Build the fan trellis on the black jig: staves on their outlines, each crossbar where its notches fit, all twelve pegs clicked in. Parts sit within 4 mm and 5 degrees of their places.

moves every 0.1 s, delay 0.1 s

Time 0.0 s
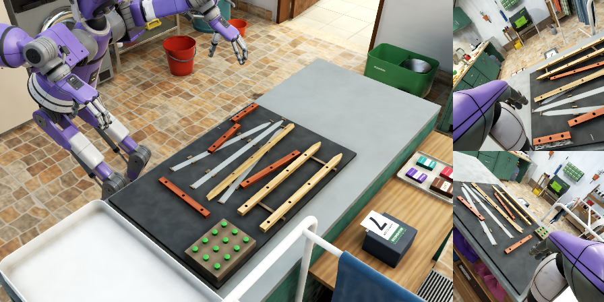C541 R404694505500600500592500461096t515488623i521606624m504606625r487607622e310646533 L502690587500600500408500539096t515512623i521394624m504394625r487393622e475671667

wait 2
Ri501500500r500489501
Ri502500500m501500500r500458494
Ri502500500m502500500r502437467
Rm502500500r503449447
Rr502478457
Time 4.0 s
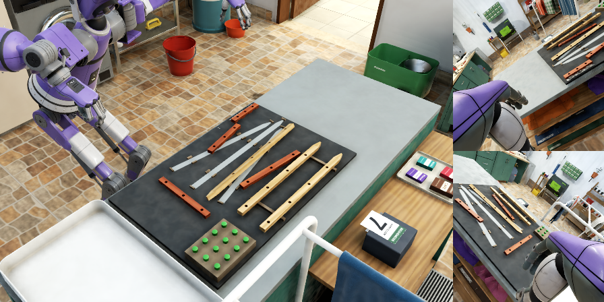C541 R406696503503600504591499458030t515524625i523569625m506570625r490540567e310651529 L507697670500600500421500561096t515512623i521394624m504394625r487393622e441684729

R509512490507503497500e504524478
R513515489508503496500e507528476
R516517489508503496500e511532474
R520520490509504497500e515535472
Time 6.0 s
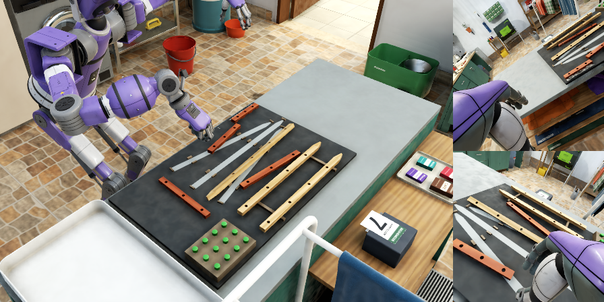C541 R484726532495597525584518449030t515524625i523569625m506570625r490540567e396690506 L507697670500600500421500561096t515512623i521394624m504394625r487393622e441684729

R530491531489501499500e538486522
R525491527489501499500e533487522
R522490525490501498500e528486521
R518491522491501498500e521488518
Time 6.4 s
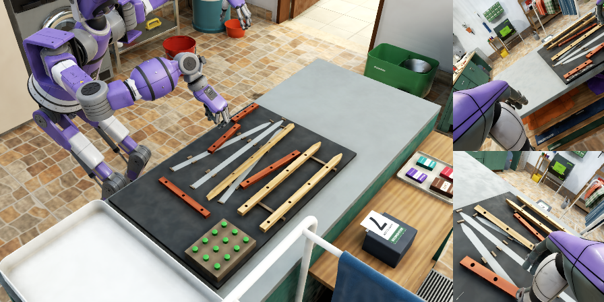C541 R496723544497599510584508446030t515524625i523569625m506570625r490540567e411684516 L507697670500600500421500561096t515512623i521394624m504394625r487393622e441684730

R514492517492500498500e517488516
R510494513494500498500 L500500500
R507495510496500498500
R504498505
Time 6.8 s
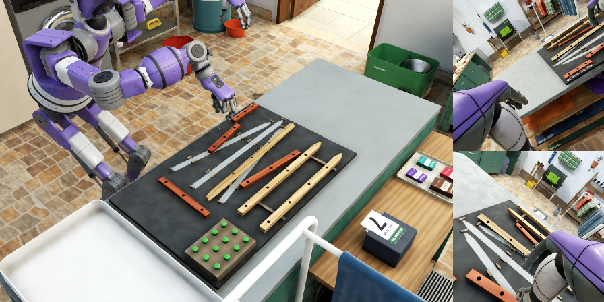C541 R500720550500600501584501445030t515524625i523569625m506570625r490540567e417681521 L508697670500600500421500561096t515512623i521394624m504394625r487393622e441684730

hold
hold
R500501500
R500508500500501500500t500499499i500501500m500501500
R500516500
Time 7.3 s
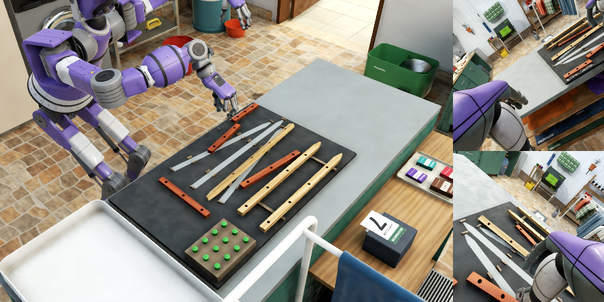C541 R501720550500600500584500445030t515524625i523569625m506570625r490540567e417681522 L507697670500600500421500561096t515512623i521394624m504394625r487393622e441684730

R500524500
R500528499499500500500
R500528499
R500525500e498509498
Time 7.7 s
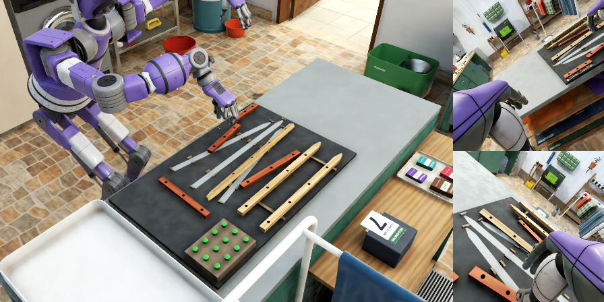C541 R501730550500600500583500444032t515523624i523570625m506570625r490540567e417687521 L507697670500600500421500561096t515512623i521394624m504394625r487393622e441684730

R500522500
R500518500
R500514500
R500511500
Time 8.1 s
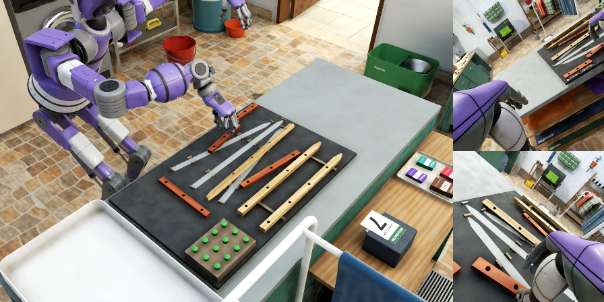C541 R501739550500600499583500444032t515523624i523570625m506570625r490540567e417690521 L507697670500600500421500561096t515512623i521394624m504394625r487393622e441684730

R500506500
R500502500
hold
hold
R500505500
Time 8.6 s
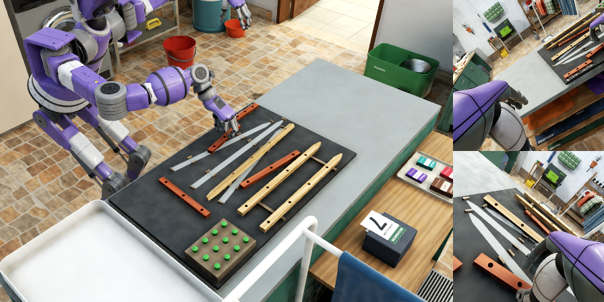C541 R501741550500600499583500444032t515523624i523570625m506570625r490540567e417691521 L507697670500600500421500561096t515512623i521394624m504394625r487393622e441684730

R500510500
R500512500
R500510500
R499509500
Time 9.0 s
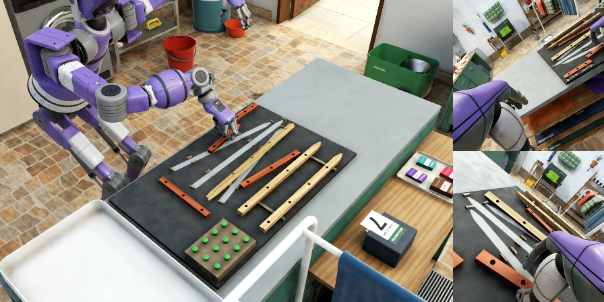C541 R501745550500600499583500444032t515523624i523570625m506570625r490540567e417693521 L508697670500600500421500561096t515512623i521394624m504394625r487393622e441684730

R499507500
hold
hold
hold
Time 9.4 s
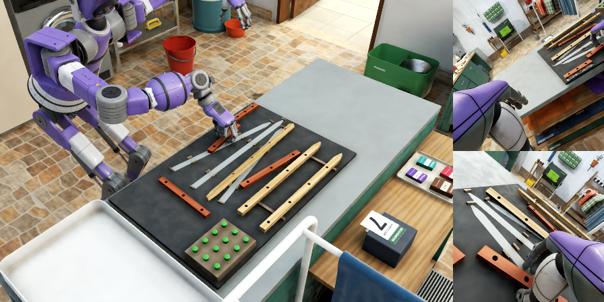C541 R501747550500600499583500444032t515523624i523570625m506570625r490540567e417694521 L507697670500600500421500561096t515512623i521394624m504394625r487393622e441684730

Rt500504500i500496500m500496500
hold
Ri500496500m500496500
Rt500503500i500496500m500496500
Rt500503500i500496500m500496500
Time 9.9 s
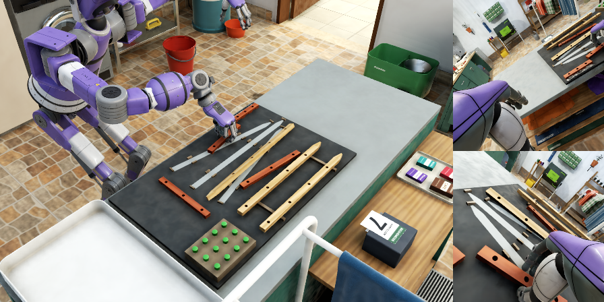C541 R501747550500600499583500444023t515527624i523565625m506566625r490540567e417694521 L507697670500600500421500561096t515512623i521394624m504394625r487393622e441684730

Ri500496500m500496500
Rt500503500i500496500m500496500
Rt500503500i500496500m500496500
Rt500499500i500499500m501500500
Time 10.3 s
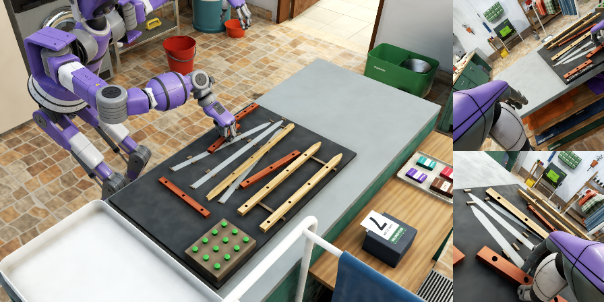C541 R501747550500600499583500444017t515529624i524561626m506561625r490540567e417694521 L507697670500600500421500561096t515512623i521394624m504394625r487393622e441684730

Rt501507498i500497499m500498499r500500498
Rt501515495i499494497m500494497r500500497
Rt502520494i499492497m499492496
R500496500i498492497m499492496r500500497
R500489500i498491497m499491496r500500497
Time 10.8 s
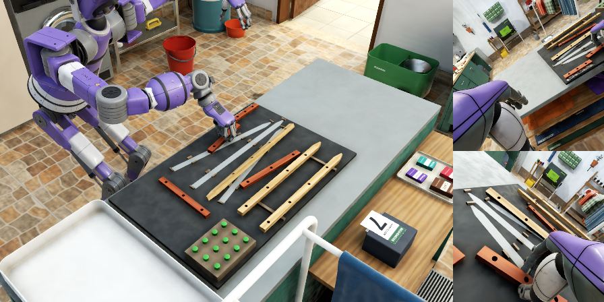C541 R501747550500600499583500444015t515531624i524561625m506561625r490540564e417694521 L507697670500600500421500561096t515512623i521394624m504394625r487393622e441684730

R500482500
R500476500500501500500r500500497e501486500
R498475501501504500500e502485501
R495478504500508500500r500501497e503487503
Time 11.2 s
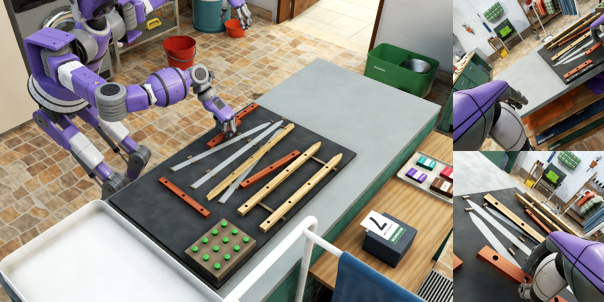C541 R501739550500600499583500444015t515531624i523561625m506561624r490540560e417689521 L507697670500600500421500561096t515512623i521394624m504394625r487393622e441684730

R490486507500512500500
R484494512500515500500
R483506512500515500500t501518494m500492497r500501498
R489516508500514500500
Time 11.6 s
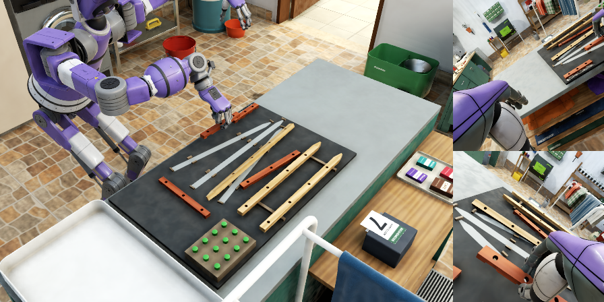C541 R495734553501600500571500429015t515531624i523561625m506561625r490541558e419688523 L507697670500600500421500561096t515512623i521394624m504394625r487393622e441684730

R495521504500511501500
R498520502500508501500r500501499
R500517500
R500515500e501504501
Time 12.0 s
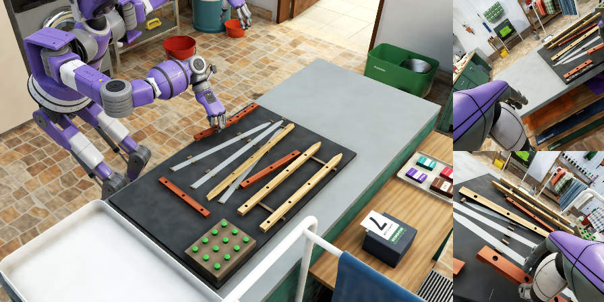C541 R493742555500600500560500420015t515531624i523561625m506561625r490543556e421693525 L508697670500600500421500561096t515512623i521394624m504394625r487393622e441684730

R500513500500500500500
R500509500
R500506500
hold
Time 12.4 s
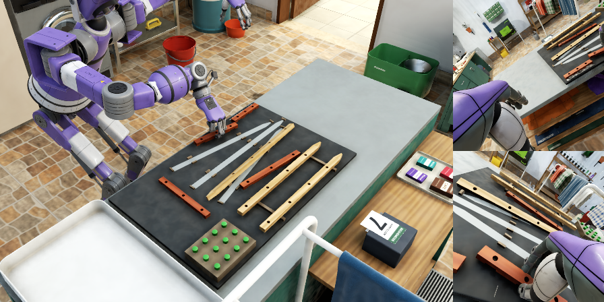C541 R493747555500600500560500420015t515531624i523561625m506561625r490543556e421694525 L507697670500600500421500561096t515512623i521394624m504394625r487393622e441684729

R500501500
hold
hold
R500500500t501509498i500495499m500495499
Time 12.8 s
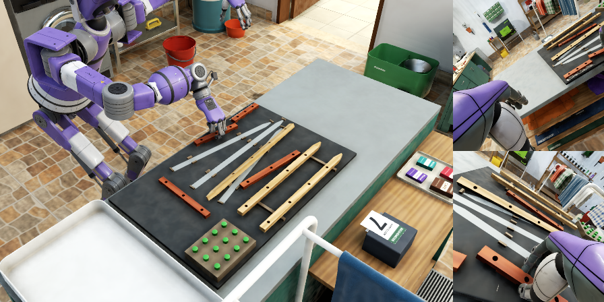C541 R493747555500600500560500420015t515531624i523561625m506561625r490543556e421694525 L507697670500600500421500561096t515512623i521394624m504394625r487393622e441684729

Rt500499500i500499500m500499500
R500499500i500501500m500501500
R500499500t500499500i500502500m500502500
R500498500t500499500i500503500m500503500
R500496500t500498500i500503500m500503500
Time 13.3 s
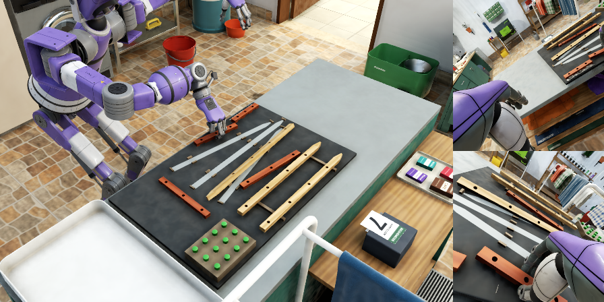C541 R493747555500600500560500420020t515529624i523563625m506564625r490543556e421694525 L507697670500600500421500561096t515512623i521394624m504394625r487393622e441684729

R500491500t500493500i500507500m500508500r500499504
R500486500t500494500i500507500r500497506
R500483500498496498500r500498508
R499481501496492497500
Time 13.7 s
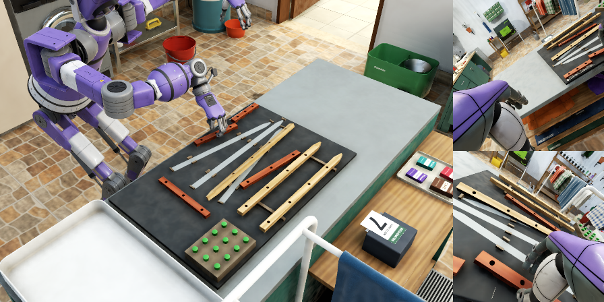C541 R493742555501600499561498421033t515523624i523571625m506571625r490540561e420691525 L508697670500600500421500561096t515512623i521394624m504394625r487393622e441684729

R498477503495489496500r500500504
R496475505494486495500
R490479512494485494500e490487490
R485486519494484494500r500500501e490490490
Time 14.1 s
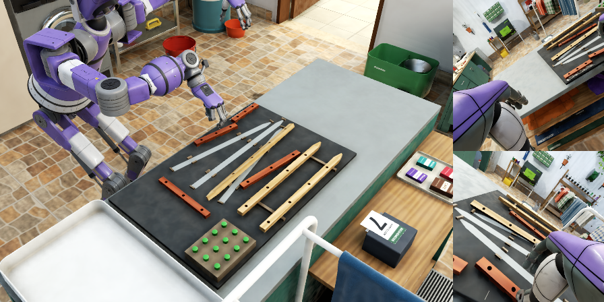C541 R491732557510599492575487435034t515522624i523571625m506571625r490540565e417687521 L508697670500600500421500561096t515512623i521394624m504394625r487393622e441684729

R483493523495484494500e493495494
R482498525495485494500e493499493
R482500524496486493500
R484502521497487494500
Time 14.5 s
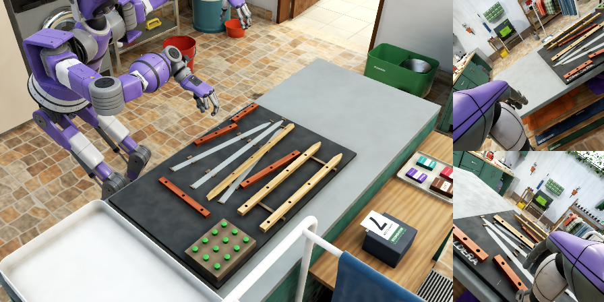C541 R484730567522597488585475454034t515522624i523571625m506571625r490540566e414686518 L507697670500600500421500561096t515512623i521394624m504394625r487393622e441684730

R486501518498488495500
R489501514498491496500
R493501508499495498500
hold
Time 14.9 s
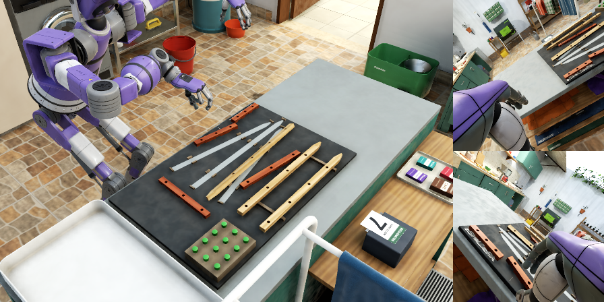C541 R479730573529595489589469466034t515522624i523571625m506571625r490540566e413687517 L507697670500600500421500561096t515512623i521394624m504394625r487393622e441684730

hold
hold
B503501498
B511503493
B522507485
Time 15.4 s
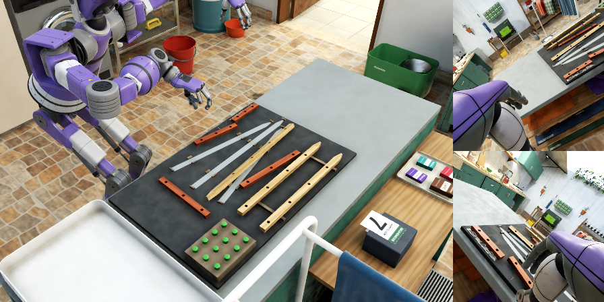C541 R480730572529595488589469466034t515522624i523571625m506571625r490540566e413687516 L509696669500600500421500562096t515512623i521394624m504394625r487393622e444684729

R503501500 B534511476
B545514469
B553516464
B559517460
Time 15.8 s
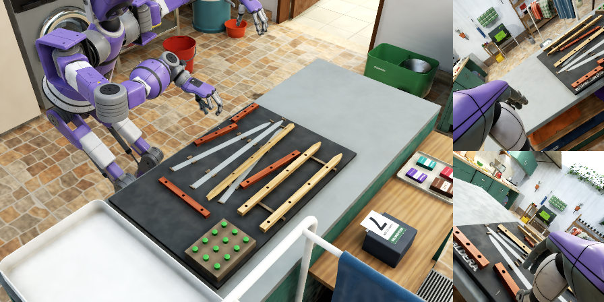C541 R494730560528595486585469458034t515522624i523571625m506571625r490540566e422687510 L531697654500600500427500568096t515512623i521394624m504394625r487393622e471684719

B561518457
B564518455
B562518456
B559517459
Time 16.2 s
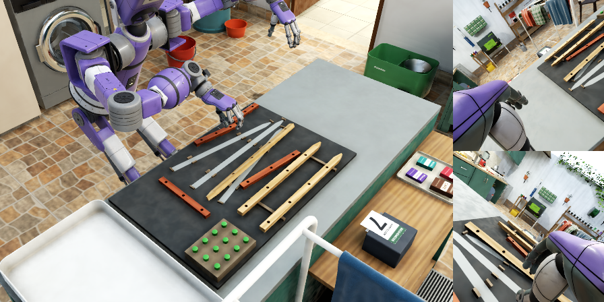C541 R512730539526595483579469448034t515522624i523571625m506571625r490540566e434687499 L560697627500600500436500577096t515512623i521394624m504394625r487393622e509684700

B552515464
B545513469
B534511477
B523508484
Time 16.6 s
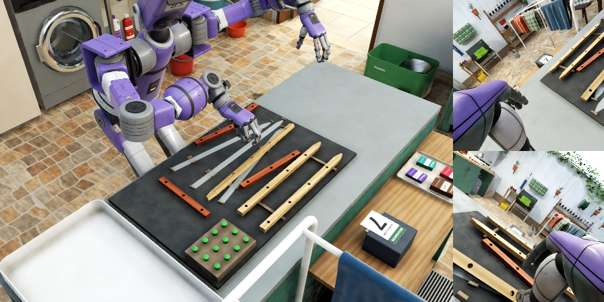C541 R523731522524595481574469440034t515522624i523571625m506571625r490540566e442687490 L580697606500600500444500583096t515512623i521394624m504394625r487393622e535684683

B511504491
hold
hold
hold
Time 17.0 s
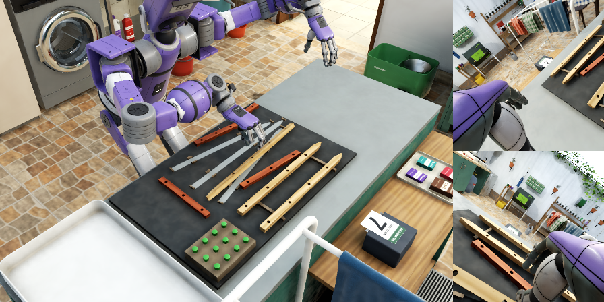C541 R524730520524595480573469439034t515522624i523571625m506571625r490540566e443687489 L582697603500600500445500583096t515512623i521394624m504394625r487393622e539684681

hold
hold
hold
hold
R500506501
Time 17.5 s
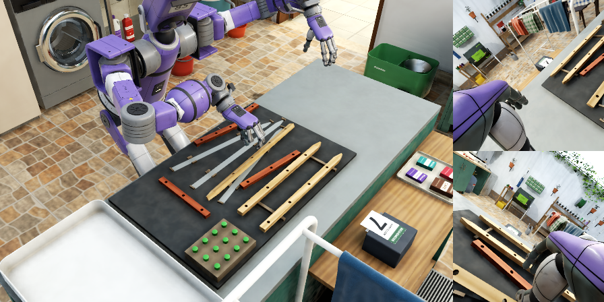C541 R524730520524595480573469439034t515522624i523571625m506571625r490540566e443687489 L582697603500600500445500583096t515512623i521394624m504394625r487393622e539684681

R501513502500499500500
R501518502
R501520502500499500500
R501520502500499500500
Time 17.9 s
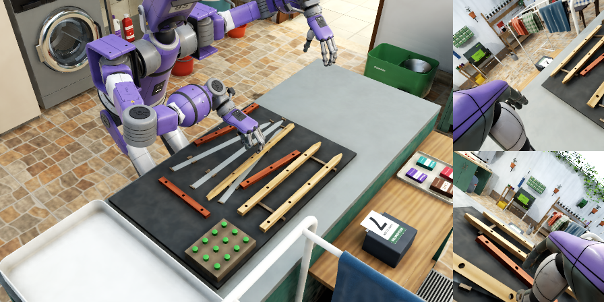C541 R524737521524595480574469440034t515522624i523571625m506571625r490540566e443691489 L582697603500600500445500583096t515512623i521394624m504394625r487393622e539684681

R501519502500499500500e502507501
R501515502e502506501
R501512502e501508501
R501511502e501508501
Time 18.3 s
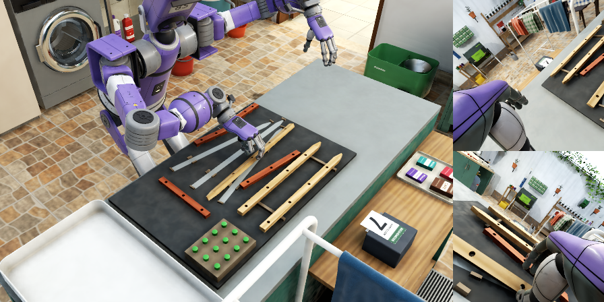C541 R525744522524595480574469441034t515522624i523571625m506571625r490540566e444695490 L582697603500600500445500583096t515512623i521394624m504394625r487393622e539684681

R500508501e501504501
R500504501
hold
R500501500
Rt501499501
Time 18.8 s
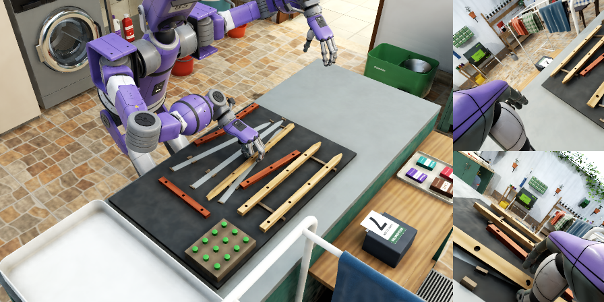C541 R525746522524595481574469441033t515523624i523571625m506571625r490540566e444696490 L582697603500600500445500583096t515512623i521394624m504394625r487393622e539684681

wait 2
Rt500504500i500496500m500495500
Rt500505500
Rt500505500i500496500m500495500
Rt500505500i500496500m500495500
Rt500505500i500496500m500495500
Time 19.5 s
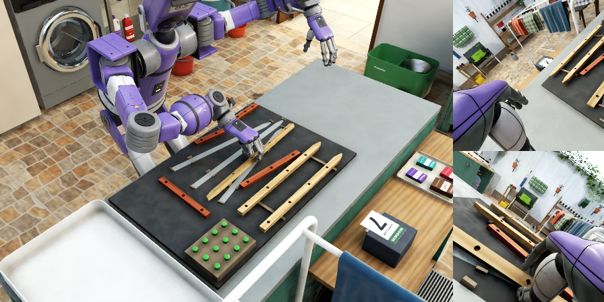C541 R525746522524595481574469441024t515527625i523567625m506566625r490540566e444696490 L582697603500600500445500583096t515512623i521394624m504394625r487393622e539684681

Rt500499500i500496500m500495500
Rt500498500i500495500m500495500
Ri500495500m500500499
Ri500495500
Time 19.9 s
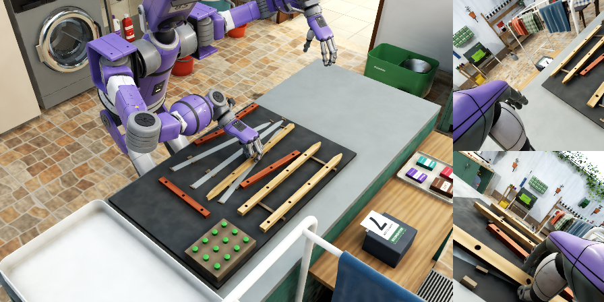C541 R525746522524595480574469441019t515527625i523562625m506561626r490540566e444696490 L582697603500600500445500583096t515512623i521394624m504394625r487393622e539684681

Ri500495500m500502500
Rt501509498i500497499m500496499r500500499
Rt502517496i499495498m500492498r500500497
Rt502523493i498492496m500489496
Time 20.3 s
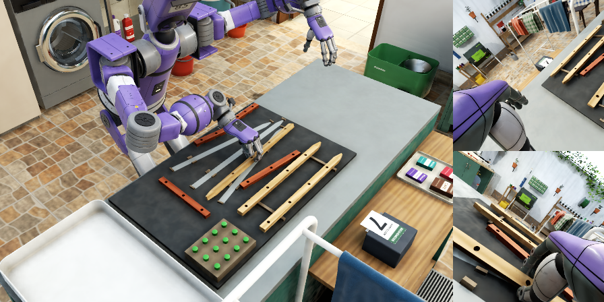C541 R525746522524595480574469441017t515528624i524560626m506560625r490540565e444696490 L582697603500600500445500583096t515512623i521394624m504394625r487393622e539684681

Rt502520493i498490496r500500497
R500496500t502520493i498489496m499490496r500500497
R500488500
R500481501500499500500t502520494r500500497
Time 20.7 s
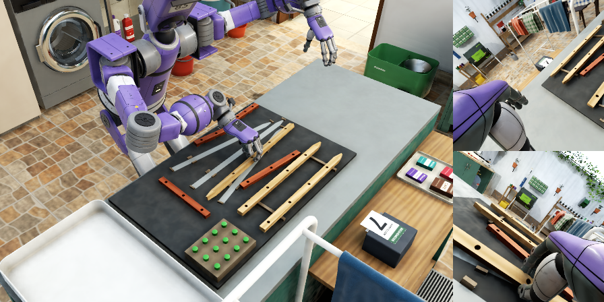C541 R525745522524595480574469441015t515530624i523560625m506560625r490540561e444695490 L582697603500600500445500583096t515512623i521394624m504394625r487393622e539684681

R499477501500498500500
R499481501500495500500r500501497
R499489501501491501500e487489494
R499495500501486501500e480490492
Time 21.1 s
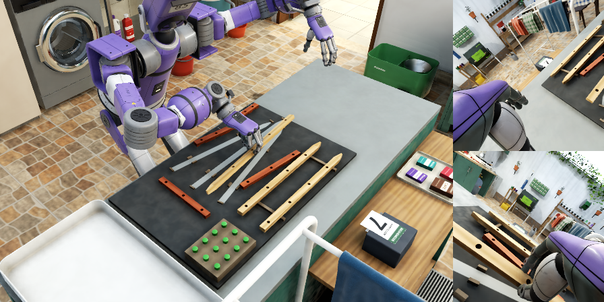C541 R525737523525595482578469445015t515530624i523560625m506559625r490541558e441690488 L582697603500600500445500583096t515512623i521394624m504394625r487393622e539684681

R499497500501483501500r500501498
R499497501501481502500
R498496501501480502500
R498496501501480502500
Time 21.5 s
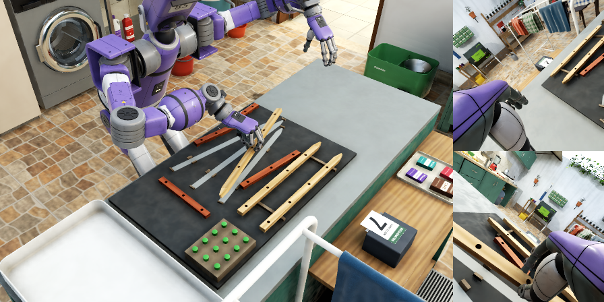C541 R524735523526596490590472466015t515530624i523560625m506559625r490542556e432688485 L582697603500600500445500583096t515512623i521394624m504394625r487393622e539684681

R498497501501480502500
R499497501501480502500e485489498
R499498501501480502500
R498498501501480502500
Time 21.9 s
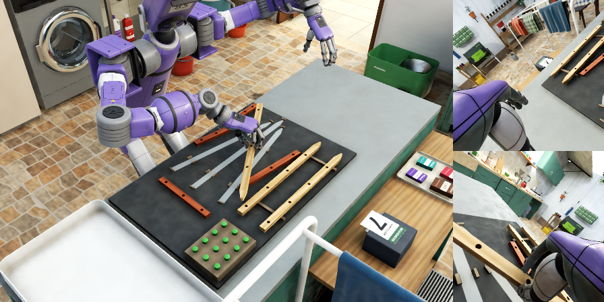C541 R523734524525597498597475493015t515530624i523560625m506559625r490542556e425684484 L582697603500600500445500583096t515512623i521394624m504394625r487393622e539684681

R498498502500481502500
R498498502500481502500
R498498503500481502500e500484502 Le500501500
R498499502500480502500
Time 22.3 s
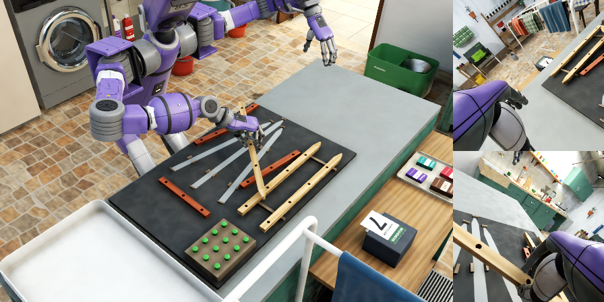C541 R522734525521598505595478521015t515530624i523560625m506559625r490542556e423678484 L582697603500600500445500583096t515512623i521394624m504394625r487393622e539684681

R499499502499481502500
R499499502499481501500
R498499503499480502500
R498499503499480502500
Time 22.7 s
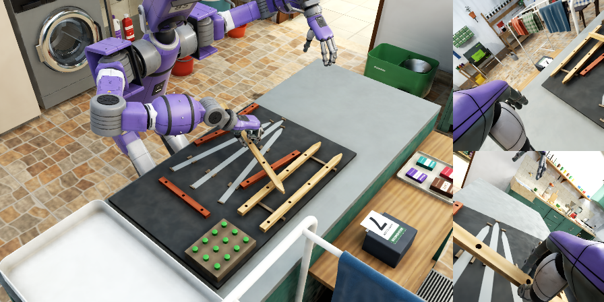C541 R522733526517598509586481547015t515530624i523560625m506559625r490542556e425679484 L582697603500600500445500583096t515512623i521394624m504394625r487393622e539684681

R498499504499479502500
R498500504499480501500
R499500503499480501500t501520494r500501500
R499500503499480502500e515508503
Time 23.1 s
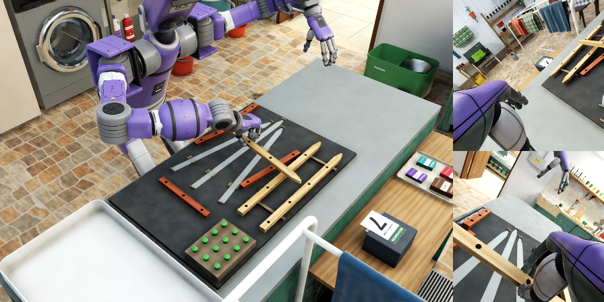C541 R521733528512599512569483570015t515530624i523560625m506559625r490542556e430686485 L582697603500600500445500583096t515512623i521394624m504394625r487393622e539684681

R499500503498480502500
R498500503498481501500
R498500504498481501500
R498500503498480501500e519500506
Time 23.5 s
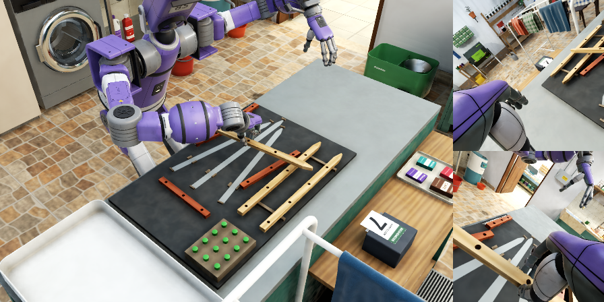C541 R520733529507599512546486587015t515530624i523559625m506559625r490543556e437688487 L582697603500600500445500583096t515512623i521394624m504394625r487393622e539684680

R499501503498480501500
R499500503498481501500
R498500504498481501500
R498501504498481501500
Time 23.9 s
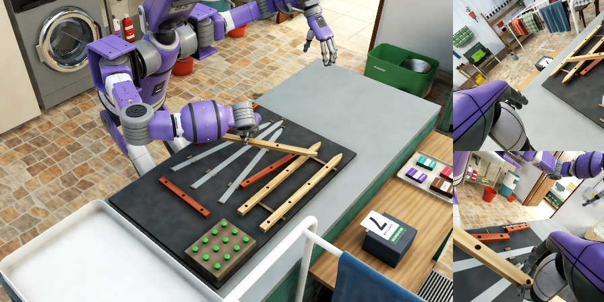C541 R519733530502599511519489597015t515530624i523559625m506559625r490543556e445688490 L582697603500600500445500583096t515512623i521394624m504394625r487393622e539685680

R499501504498480500500e520498510
R499501503498481500500e519496510
R498501503497481500500
R498502503497481500500
